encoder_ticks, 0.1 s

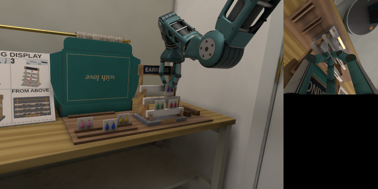R joints -2 26 94 -32 -95 -134, 542 -46 159, -1 0 -100, -57 82 1, 2, tips 0 -8 153, 9 5 152, -8 4 152. Torso joints 748. Base. Camera -99 390 254, 89 -42 -19, -42 -90 6
2030,2339,3123,1679,969,525,2,0,-8,153,9,5,152,-8,4,152,748,0,0,2048

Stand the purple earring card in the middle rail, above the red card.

2027,2336,3121,1673,974,528,0,1,-5,151,2,0,149,-3,4,151,748,0,0,2048
